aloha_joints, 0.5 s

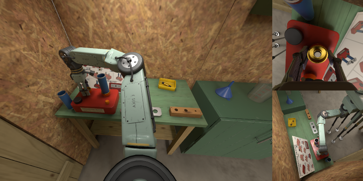R joints -2 112 -101 74 -66 86 148, 697 382 909, 1 -1 -100, 97 26 0, 57. Torso joints 619. Base. Head 5 43. Camera 239 7 1354, 73 6 -68, 9 -100 0
[-0.041, 1.951, -1.761, 1.288, -1.159, 1.509, 2.586, 0.48, 0.619, 0.000, 0.000, 0.000, 0.087, 0.744]

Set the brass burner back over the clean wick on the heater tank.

[-0.038, 1.954, -1.764, 1.291, -1.154, 1.503, 2.628, 0.40, 0.618, 0.000, 0.000, 0.000, 0.087, 0.744]
